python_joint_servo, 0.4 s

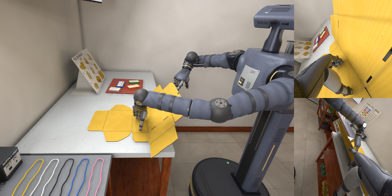R joints 61 59 -56 134 72 -70 19, 417 -135 928, 3 2 -100, 64 77 3, 96, tips 17 -31 114, 26 147 92, 5 41 64, -10 38 59, -21 38 55. L joints 73 12 -66 41 96 -74 -75, 665 62 819, 9 3 -99, 7 100 4, 83, tips 15 2 124, 21 -96 125, 4 -96 125, -13 -96 121, -27 -95 107. Torso joints 614. Base. Camera 685 814 1326, -5 -90 -43, -100 4 4
right.servo_j([1.056, 1.034, -0.970, 2.332, 1.259, -1.215, 0.337])
right.gripper.move(0.096)
right.move_thumb(0.017, -0.031, 0.114)
right.move_index(0.026, 0.147, 0.092)
right.move_middle(0.005, 0.041, 0.064)
right.move_ring(-0.010, 0.038, 0.059)
right.move_little(-0.021, 0.038, 0.055)
left.servo_j([1.271, 0.212, -1.159, 0.722, 1.672, -1.289, -1.304])
left.gripper.move(0.083)
left.move_thumb(0.015, 0.002, 0.124)
left.move_index(0.021, -0.096, 0.125)
left.move_middle(0.004, -0.096, 0.125)
left.move_ring(-0.013, -0.096, 0.121)
left.move_little(-0.027, -0.095, 0.107)
torso.move(0.614)
base.move(0.000, 0.000, 0.000)

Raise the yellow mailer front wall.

right.servo_j([0.692, 1.185, -1.056, 2.445, 0.858, -0.838, 0.391])
right.move_index(0.031, 0.149, 0.090)
right.move_middle(0.005, 0.040, 0.063)
right.move_ring(-0.010, 0.037, 0.059)
left.servo_j([1.270, 0.190, -1.181, 0.690, 1.650, -1.286, -1.309])
left.gripper.move(0.084)
left.move_index(0.023, -0.097, 0.125)
left.move_ring(-0.012, -0.097, 0.121)
left.move_little(-0.027, -0.097, 0.107)
